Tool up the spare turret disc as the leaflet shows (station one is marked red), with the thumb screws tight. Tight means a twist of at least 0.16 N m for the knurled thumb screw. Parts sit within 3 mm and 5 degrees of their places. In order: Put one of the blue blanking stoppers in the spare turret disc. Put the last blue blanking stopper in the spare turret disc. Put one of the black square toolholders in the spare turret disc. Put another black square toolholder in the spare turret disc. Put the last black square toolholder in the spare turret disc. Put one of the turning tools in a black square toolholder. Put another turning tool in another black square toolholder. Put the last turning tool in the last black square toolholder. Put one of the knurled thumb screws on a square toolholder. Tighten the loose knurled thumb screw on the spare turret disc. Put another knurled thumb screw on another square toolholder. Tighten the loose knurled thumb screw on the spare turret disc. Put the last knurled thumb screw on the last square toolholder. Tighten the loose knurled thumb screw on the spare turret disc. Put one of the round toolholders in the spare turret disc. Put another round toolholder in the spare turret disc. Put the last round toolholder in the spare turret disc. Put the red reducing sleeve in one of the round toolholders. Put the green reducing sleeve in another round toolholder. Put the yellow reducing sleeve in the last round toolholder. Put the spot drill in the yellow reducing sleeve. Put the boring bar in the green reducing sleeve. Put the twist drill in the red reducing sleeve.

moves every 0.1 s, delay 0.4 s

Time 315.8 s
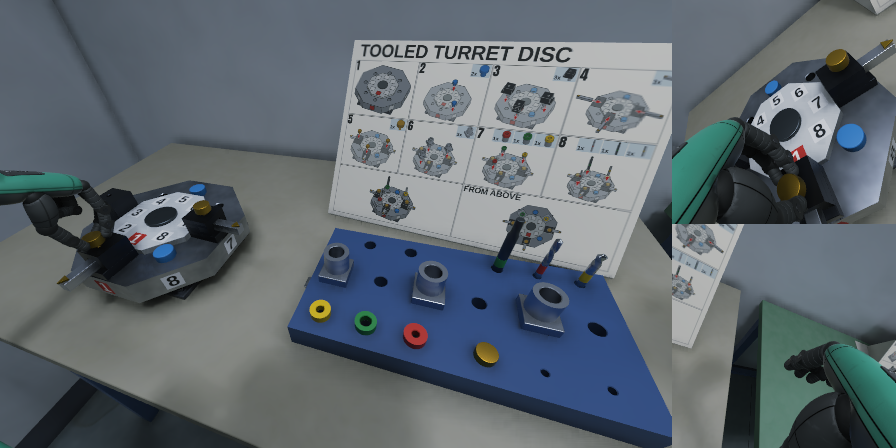C540 R619521271500600500567500574096t515488623i521606624m504606625r487607622l472604602e624530195 L400573333500600499475499403018t519471624i525438625m505438625r490458556l478459551e374537230 E517532

Li500499500
Lt500501500i500498500m500498500
Lt499501500i500498500m500498500
Lt499503500i500496500m500496500
Lt497503500i500495500m500495500r500501504l501502503
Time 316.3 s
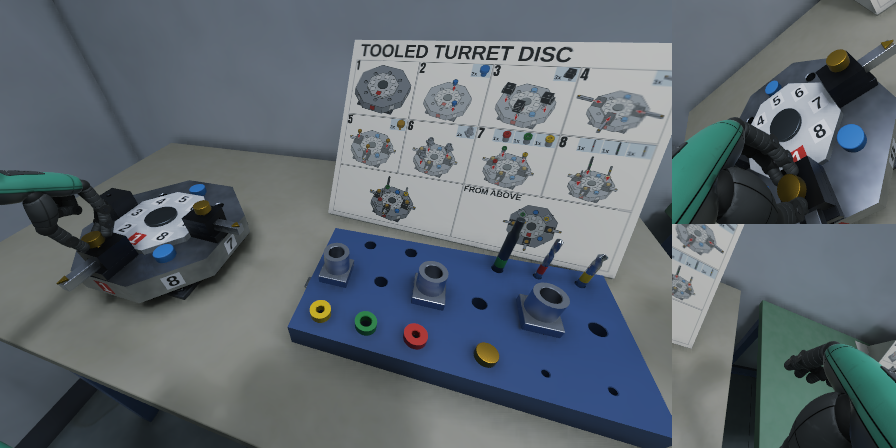C540 R619521271500600500567500574096t515488623i521606624m504606625r487607622l472604602e625530195 L400573333500600499474499403023t519474624i525436626m505437625r490457556l478458551e375537230 E517532

Lt497502500
Lt497500500i499498500m501498501r500502507l500502505
Lt498499500
L500496499r500500504
L500490500r500500502l501500502
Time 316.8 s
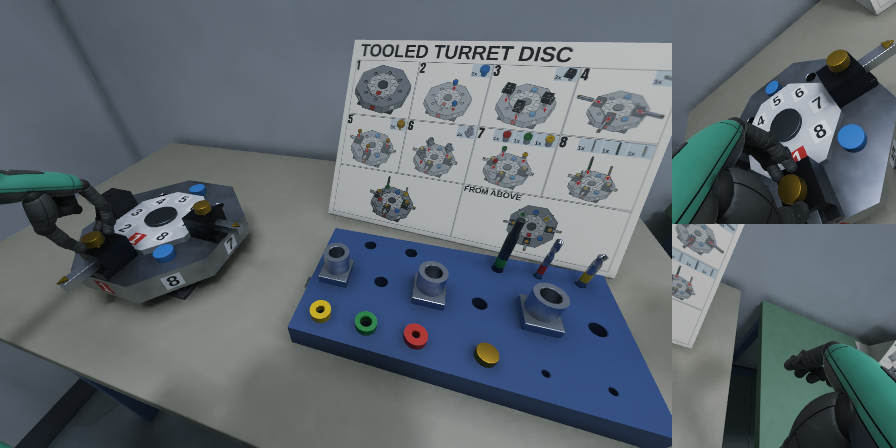C540 R619521272500600500567500574096t515488623i521606624m504606625r487607622l472604602e625530195 L400573333500600499474499403031t517477624i524431626m505432625r490459559l479460553e375537230 E517532

L500485500t500499500r500500502
L500485500r500500502l501500502
L500490500l500500502
L500495500r500500501
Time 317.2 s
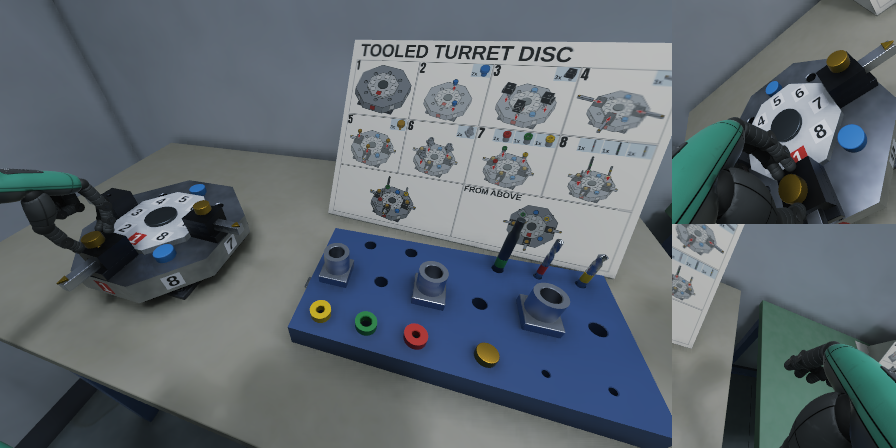C540 R619521271500600500567500574096t515488623i521606624m504606625r487607622l472604602e625530195 L400571333500600499474499403031t515476624i524431626m506431626r490459564l478461557e375537230 E517532

hold
hold
L500506500t500501500m500499500
L500512499t500502500i500498500m500497500
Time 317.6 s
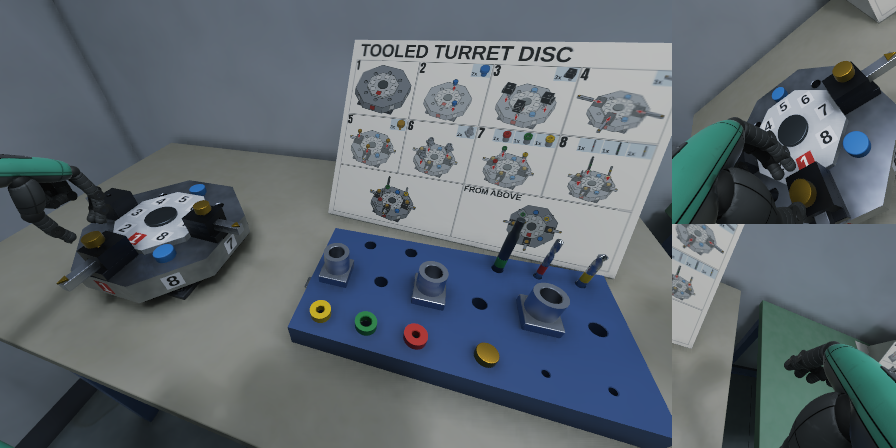C540 R619521272500600500567500574096t515488623i521606624m504606625r487607622l472604602e625530195 L400567333500600499474499403030t515476624i524431626m506431626r490459566l478461559e374537231 E517532

L500515499
L500514499501500500500
L501509499
hold
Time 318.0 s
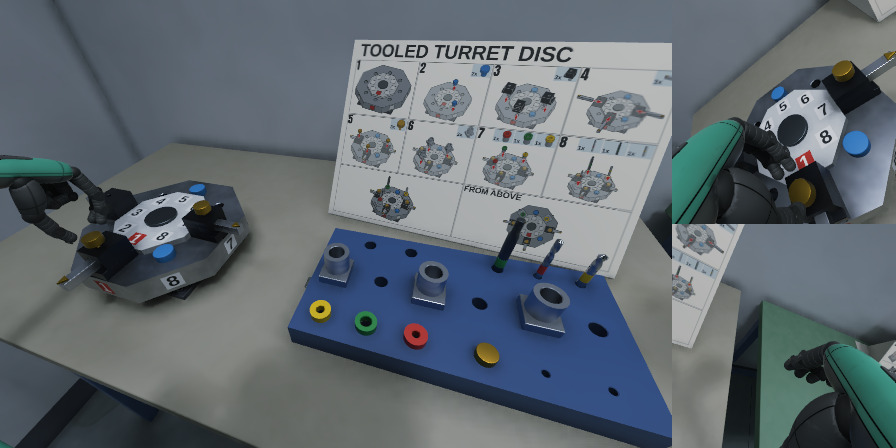C540 R619521272500600500567500574096t515488623i521606624m504606625r487607622l472604602e625530195 L400569333500600499474499403031t515476624i524430626m506430626r490460566l478461560e374537230 E517532

hold
hold
Lt500496500i500504500m500504500
Lt500494500i500506500m500506500
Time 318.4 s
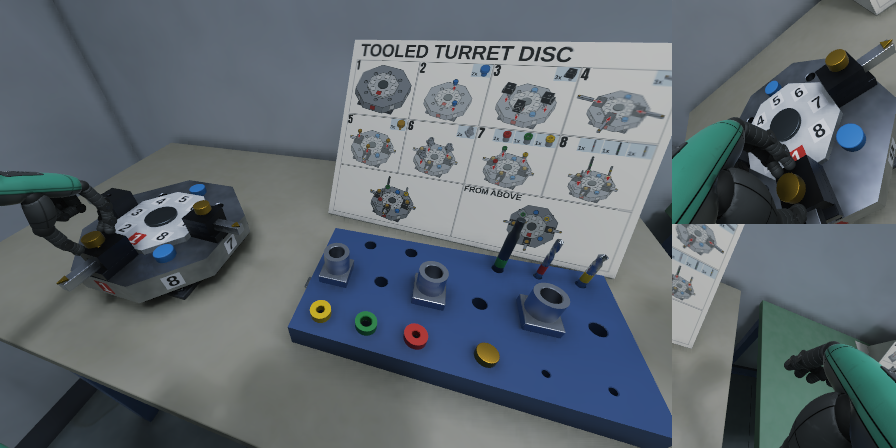C540 R619521271500600500567500574096t515488623i521606624m504606625r487607622l472604602e625530195 L400573333500600500474500403034t515477624i524429626m506428626r490460566l478461560e375536229 E517532

Li500506500m500506500
Lt500495500i500506500m500506500
Lt500501500i500506500m500506500
Lt500499499i500502499m500502499
Lt501485496i499507498m500507497r500500498l501500499
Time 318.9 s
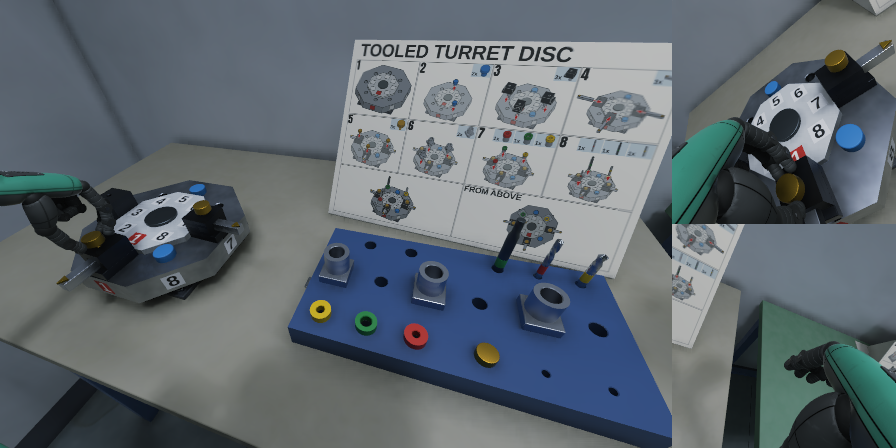C540 R619521272500600500567500574096t515488623i521606624m504606625r487607622l472604602e625530195 L400573333500600500474500403025t515473625i524434626m506434626r490460566l478461560e375536229 E517532

Lt503471490i498512495m499512494r500500497l501500497
L499500500500501500500t504464485i497516494m499516492
L500500501500507500500i497516494r500500497l501500497e499505502
L500499501500513500500i497517493m499517492r500500497l501500498
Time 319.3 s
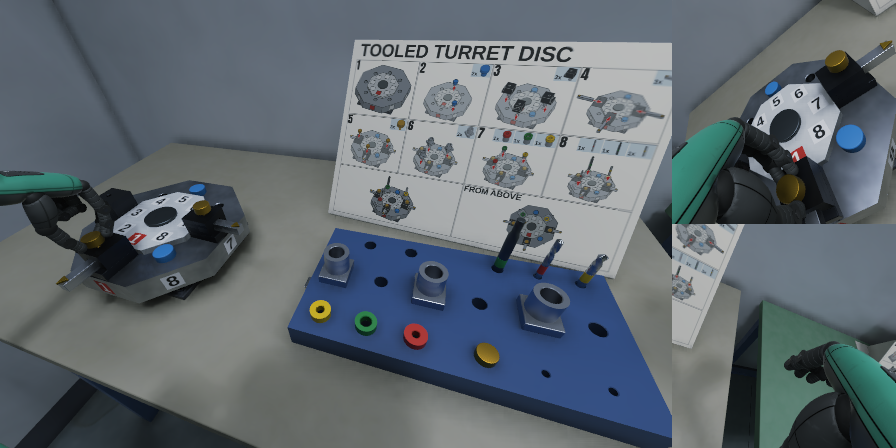C540 R619521271500600500567500574096t515488623i521606624m504606625r487607622l472604602e625530195 L400573333500600500474500403022t515473624i524437625m506436626r490460566l478461559e375536229 E517532

L499499501500517500500l501499498
L500499501500518500500t502466485r500500497l500500498
L500499501500518500500
L500499500500518500500t499466485i498519493m501514493r500499497l500500498
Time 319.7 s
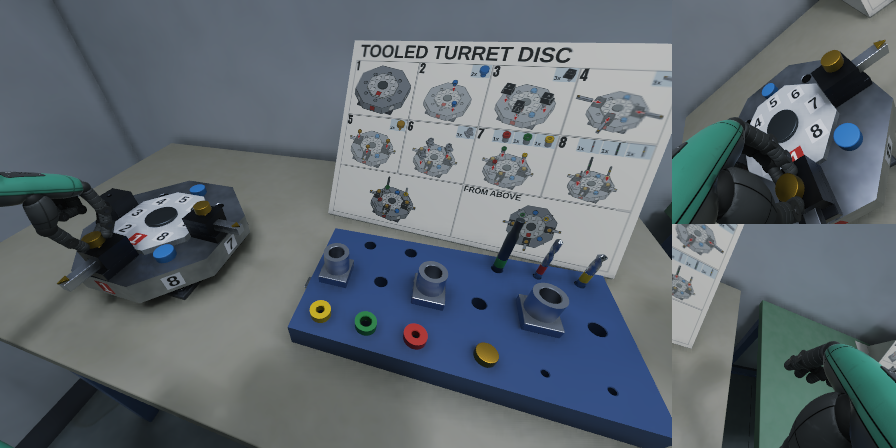C540 R619521272500600500567500574096t515488623i521606624m504606625r487607622l472604602e624530195 L400573333500600500466500406019t517471624i523437625m506437625r490460562l479461556e375538230 E517532

L500499500500519500500
L501499500500519500500t495467486r500499498l500499498
L502499499500518500500
L502499499500517500500t491467486m500513494r500499498l500499499e500504514
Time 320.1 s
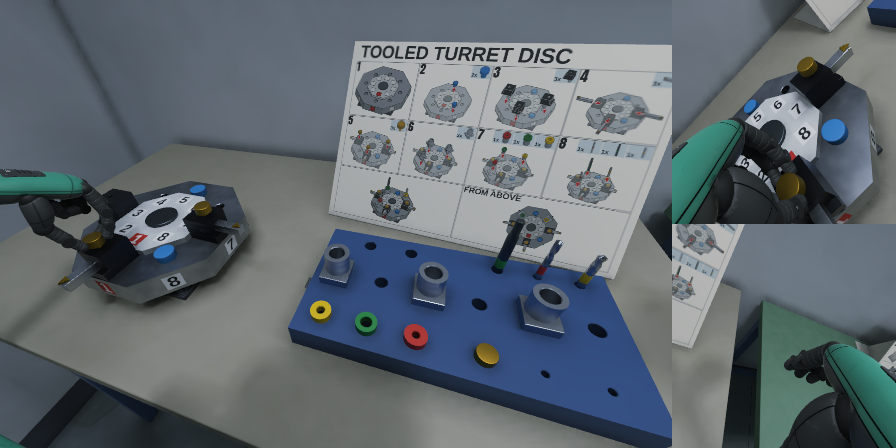C540 R619521272500600500567500574096t515488623i521606624m504606625r487607622l472604602e625530195 L400573333500600500444500417018t521470624i523436625m505439625r490460559l479461554e374539233 E517532

Re500500500 L501499499500496500500
L501499499t487468485m500512494l500499499
Lr499499499
hold
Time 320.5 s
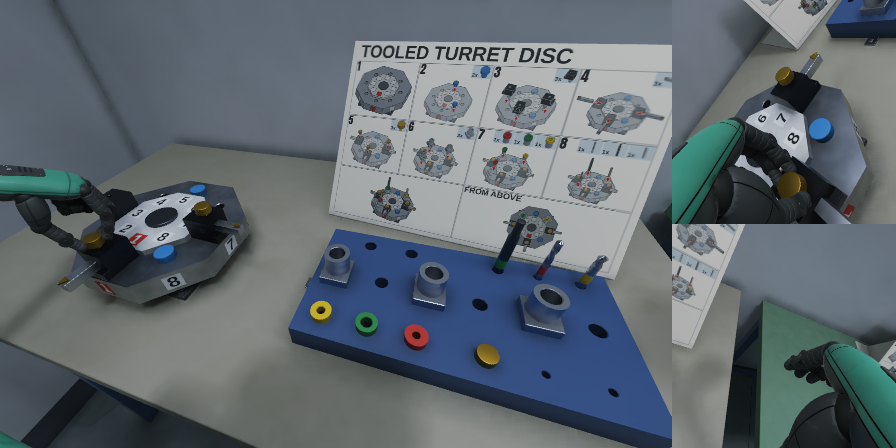C540 R619520271500600500567500574096t515488623i521606624m504606625r487607622l472604602e625530195 L400573333500600500426500433017t525469624i522436625m505440624r490459557l478460552e374539238 E517532

Lt488468485
Lt494478492i499513496m500509496
Lt497495498i500503499m500502499
Lt500501500i500499500m500499500
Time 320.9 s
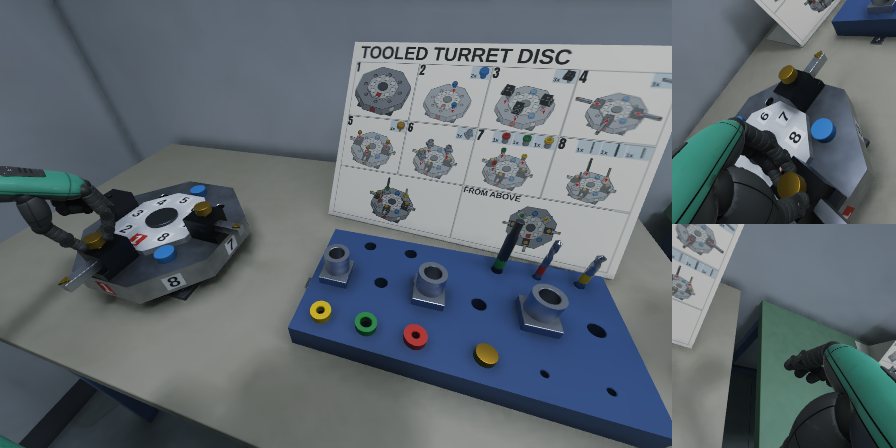C540 R619521272500600500567500574096t515488623i521606624m504606625r487607622l472604602e625531195 L400573333500600500433500426017t522469624i523436625m505439625r490458556l478459551e374538236 E517532

Li500498500m500498500
Lt499501500i500498500m500498500
Lt499501500i500498500m500497500
Lt497504500i500496500m501494500r500501502l500501501
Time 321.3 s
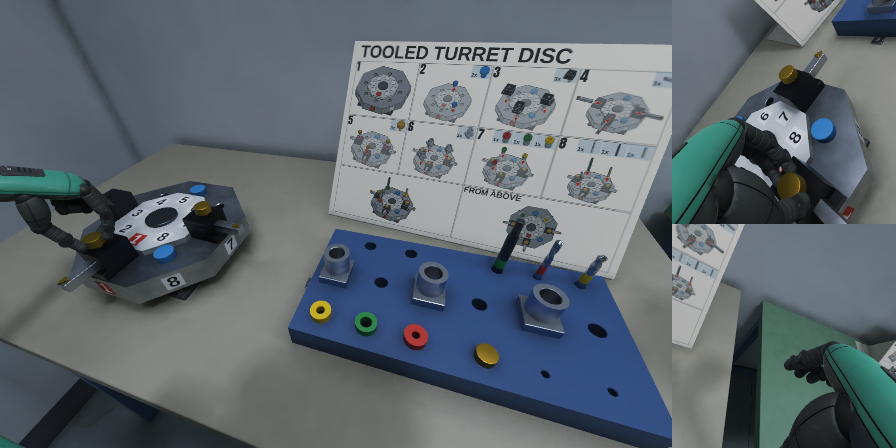C540 R619521272500600500567500574096t515488623i521606624m504606625r487607622l472604602e625530195 L400573333500600500433500426020t523471624i523435625m505438625r490457556l478459551e374538236 E517532

Lt494504500i500498500m501494500r501503503l501502505
Lt494503500m501496500r500502506l500501504
Lt495501500i501500500m501499500r500501504l501502504
L500498500r500500503l501501504
L500492500r500500502l501501504
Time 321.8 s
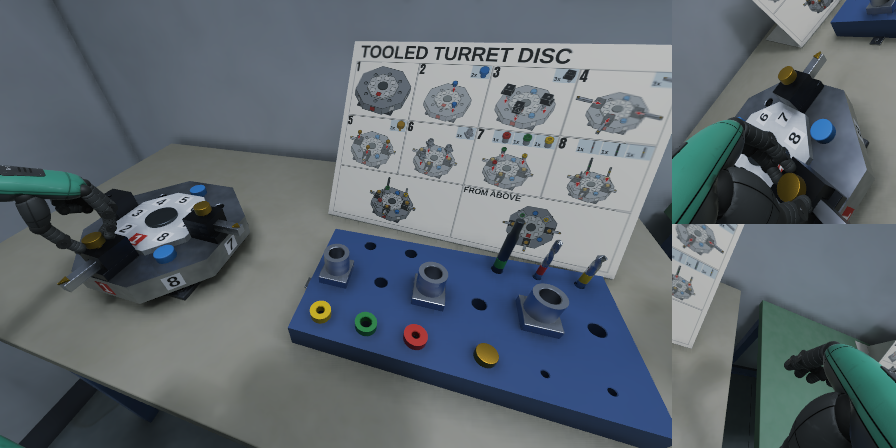C540 R619521272500600500567500574096t515488623i521606624m504606625r487607622l472604602e624530195 L400573333500600500432500426028t522474624i523431626m505433625r490458557l478459551e374538236 E517532

L500487500r500500502l500499503
L500485500r500500502l500500501
L500487500r500500502l500500501
Lr500500502
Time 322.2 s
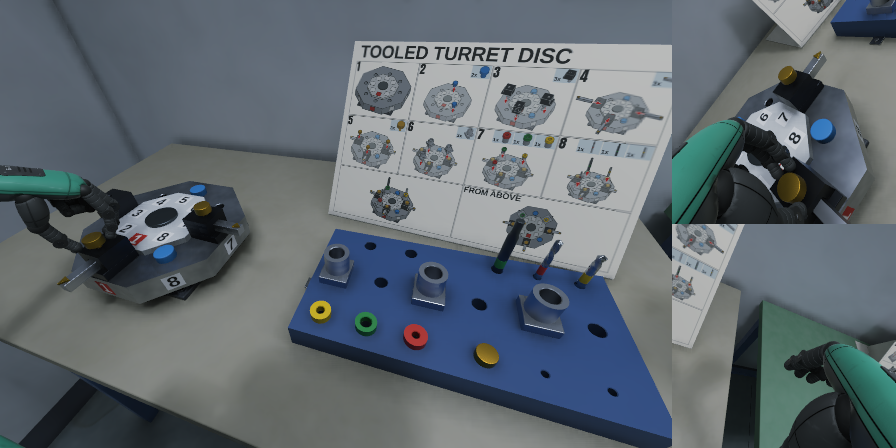C540 R619521272500600500567500574096t515488623i521606624m504606625r487607622l472604602e625530195 L400573333500600500432500426031t516476624i524431626m506431625r490460562l479461557e374538236 E517532

hold
hold
Lr500500501
Lt499505501i499493501m499506497
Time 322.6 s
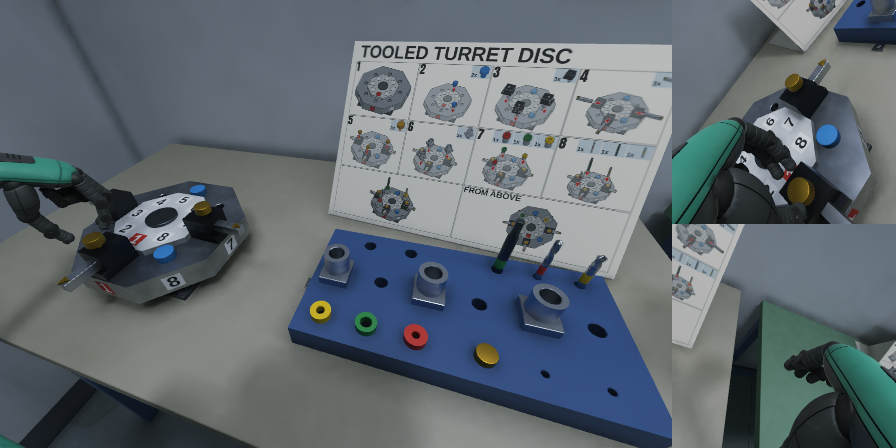C540 R619521272500600500567500574096t515488623i521606624m504606625r487607622l472604602e624530195 L400567333500600500432500426031t516476624i524431626m506431625r490460565l478461559e374538237 E517532

Lt499517502i497480502m499518484
Lt500528501i496474501m499526463
Lt500527499i493475498m500519459
Lt500520497i494482496m501507471
Lm501501488
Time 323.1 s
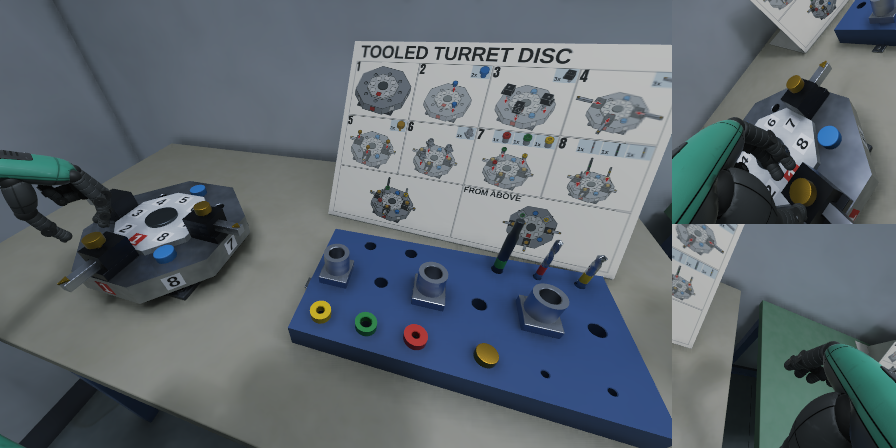C540 R619521272500600500567500574096t515488623i521606624m504606625r487607622l472604602e624530195 L400567333500600500432500426037t515482625i523422627m506439620r490460566l478461560e374538237 E517532

Lm501500495
Lm500499496
L503498500t500496501i499504501
L513495501500499500500t500490501i499510501e500502504
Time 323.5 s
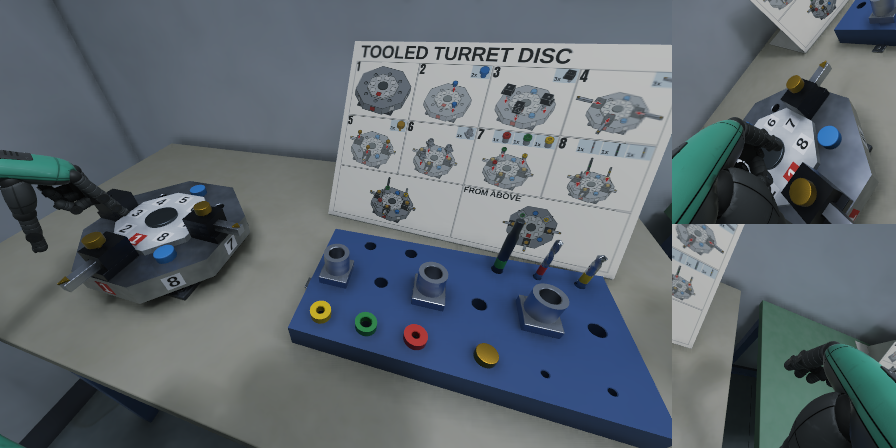C540 R619521272500600500567500574096t515488623i521606624m504606625r487607622l472604602e625530195 L400567333500600500432500426069t515510624i516396624m506457579r490460566l478461560e374538237 E517532

L527493502500497500500t500486501i500512501m500500499e500501507
L545496504500494500500t500487500i500510500e500498511
L559500506500493500500t500489500i500510500e499496514
L567504506500492500500t500488500i500512500e500495523
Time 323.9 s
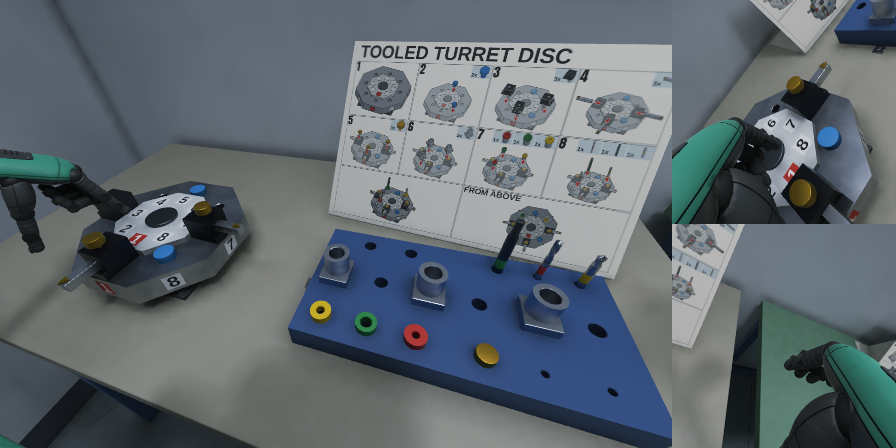C540 R619521272500600500567500574096t515488623i521606624m504606625r487607622l472604602e625530195 L402567333500600500433500426064t515507624i515400626m506456575r490460566l478461560e374538238 E517532

L569505506500492500500t500486500i500511500e501495530
L570505506500491500500i500511500e504496540
L571504506501491499500t501495500i501505500r500500499
L571503503501491499500t500503500i500501500r500499500
